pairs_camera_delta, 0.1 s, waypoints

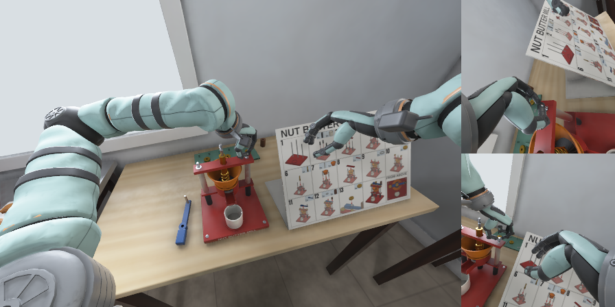R 182 -16 335, -41 62 67, -6 -75 65, 26, tips 13 20 105, 20 59 105, 6 59 105. L 47 2 441, 9 77 63, -62 54 -58, 5, tips 15 -26 91, 15 -48 91, 5 -37 54. Base. Head 28 29. Camera 1323, -9 -77 -63

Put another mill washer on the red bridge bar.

R: position x=+0 y=+0 z=+0 rotation rx=+0.0 ry=+0.0 rz=-0.1 grip=-1 thumb thumb_x=+0 thumb_y=+0 thumb_z=+0 middle middle_x=+0 middle_y=-1 middle_z=+0 | L: position x=+0 y=+3 z=+3 rotation rx=+0.1 ry=+0.0 rz=+0.2 grip=-5 thumb thumb_x=+0 thumb_y=-4 thumb_z=-2 index index_x=+0 index_y=+3 index_z=-2 | base forward=+0 left=+1 turn_left=-0.1 | head pan=-0.9 tilt=+0.2
